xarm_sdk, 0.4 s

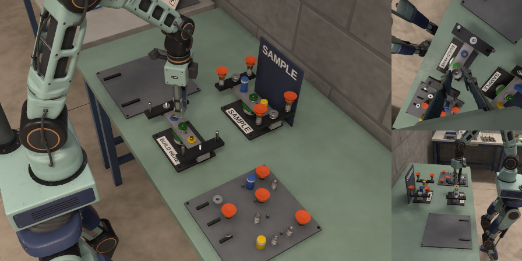R 415 80 1020, 0 -1 -100, 63 78 -1, 29. Base. Camera 32 -833 1935, 30 63 -72, 90 -43 0
arm.set_servo_cartesian([415.4, 79.9, 1020.2, -179.6, 0.3, 141.0])
arm.set_gripper_position(178)
base.move(0.0, 0.0, 0.0)

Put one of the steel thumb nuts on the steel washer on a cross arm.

arm.set_servo_cartesian([410.0, 162.9, 1027.2, -179.9, 0.0, 177.7])
arm.set_gripper_position(156)
base.move(0.1, 0.0, 0.0)
